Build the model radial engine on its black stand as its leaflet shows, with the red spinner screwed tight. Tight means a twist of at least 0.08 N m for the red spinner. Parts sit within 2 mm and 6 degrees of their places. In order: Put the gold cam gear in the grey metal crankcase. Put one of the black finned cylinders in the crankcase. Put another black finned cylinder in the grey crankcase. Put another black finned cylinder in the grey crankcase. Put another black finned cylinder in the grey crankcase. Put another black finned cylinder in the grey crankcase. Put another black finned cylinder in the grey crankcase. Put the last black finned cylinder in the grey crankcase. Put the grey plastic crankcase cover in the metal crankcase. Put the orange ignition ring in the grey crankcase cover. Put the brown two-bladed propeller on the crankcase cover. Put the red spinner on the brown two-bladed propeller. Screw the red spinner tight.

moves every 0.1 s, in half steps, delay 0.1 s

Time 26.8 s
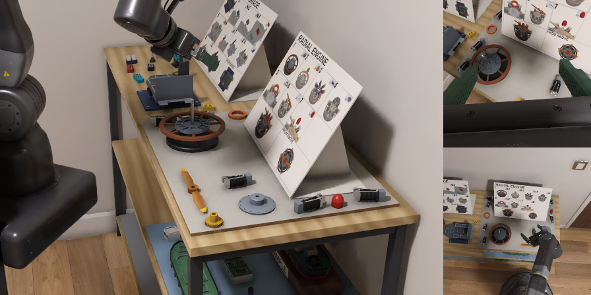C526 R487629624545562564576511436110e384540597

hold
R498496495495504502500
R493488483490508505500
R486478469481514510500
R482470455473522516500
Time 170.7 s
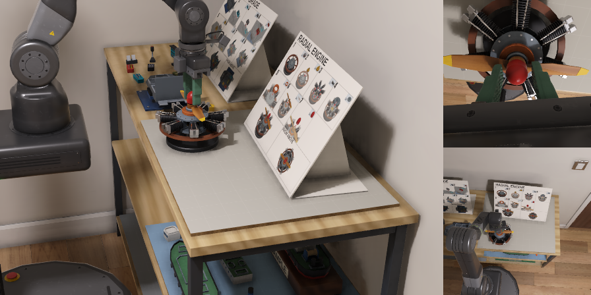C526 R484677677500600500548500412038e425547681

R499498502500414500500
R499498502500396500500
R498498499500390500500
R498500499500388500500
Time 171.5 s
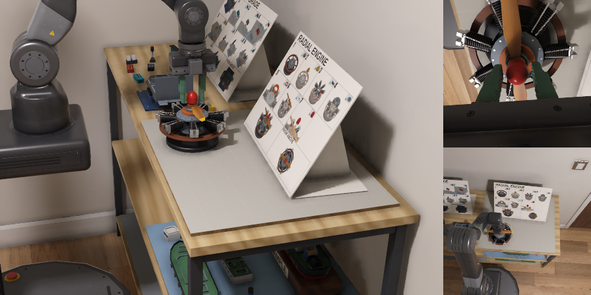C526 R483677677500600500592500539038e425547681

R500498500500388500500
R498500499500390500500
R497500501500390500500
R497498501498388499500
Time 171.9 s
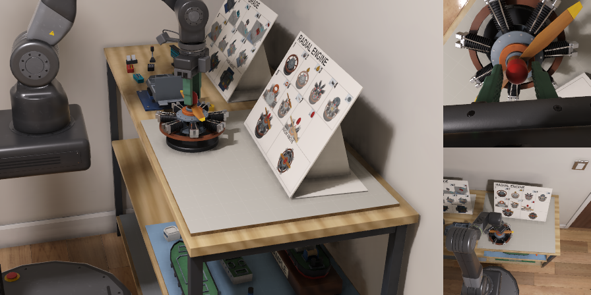C526 R484677677501600500531500595038e425547681

R498498499498388499500
R498500499500388500500
R500500500499388502500
R500498500498388499500
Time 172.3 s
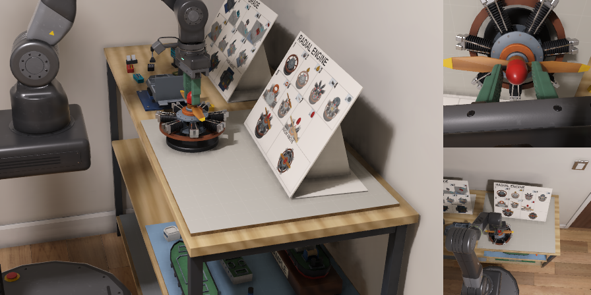C526 R483677677501600500448500585038e424547681

R498498499500388500500
R498500499500388500500
R500500500500388500500
R497498501500388500500
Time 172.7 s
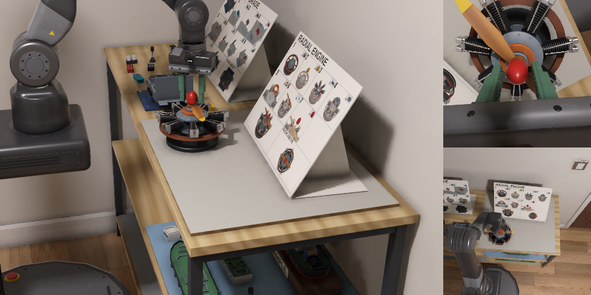C526 R484677677500600500401500516038e425547681

R497498501498388499500
R498500499498388499500
R498500499500390500500
R498498499500392500500
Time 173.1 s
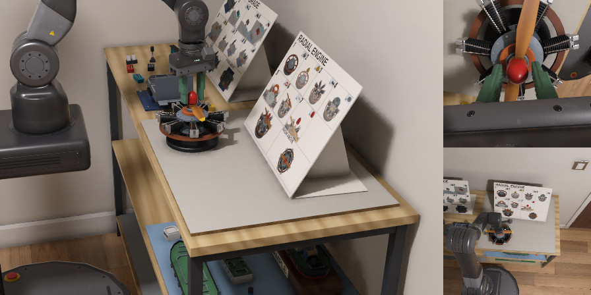C526 R483677677500600499424500435038e425547681

R498498499500408500500
R500500500500430500482
R500500500500460500500
hold
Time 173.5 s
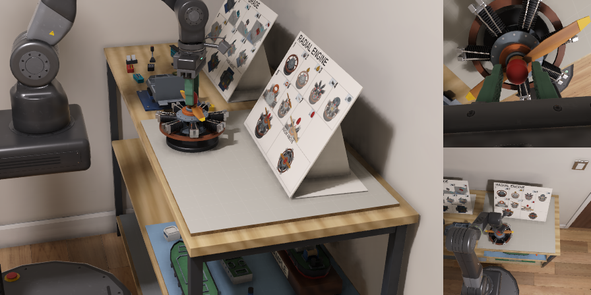C526 R483677677500600500483500402038e425547681

hold
R498498499500500500500
hold
R497498501500504500500
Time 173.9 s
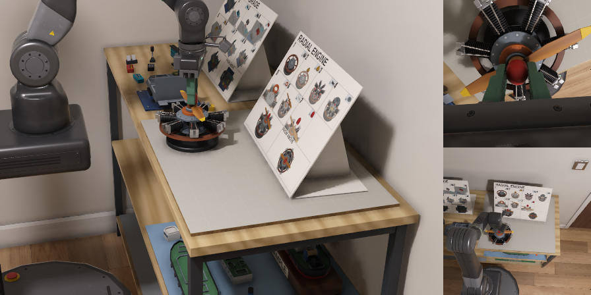C526 R484677677500600500489500401027e425547681

R497498501500528500500
R497498501500558500504
R497498501500586500500
R497498501500602500500
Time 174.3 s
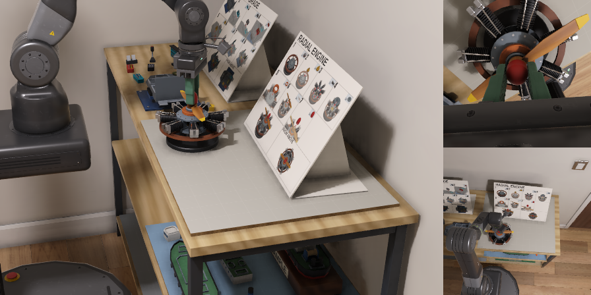C526 R483677677500600500467500406027e425547681

R497498501500610500500
R497498501500612500500
R497498501501612498500
R497498501501612498500
